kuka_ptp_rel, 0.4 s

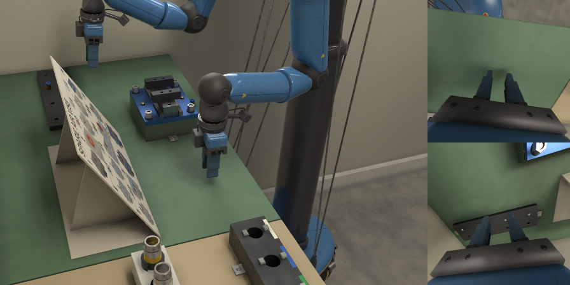R joints -7 16 104 1 -114 8, 528 -155 993, 10 2 -99, 0 100 2, 38. L joints 22 -20 125 0 -106 -21, 294 300 897, 0 0 -100, -1 100 0, 29. Torso joints 759. Base. Camera 611 1295 1711, -25 -78 -58, -96 28 4

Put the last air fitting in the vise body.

R: PTP_REL {A1 5.31, A2 13.19, A3 -26.20, A4 -0.13, A5 7.75, A6 -5.43}
L: PTP_REL {A1 0.07, A2 -0.11, A3 0.12, A4 0.02, A5 0.03, A6 -0.06}
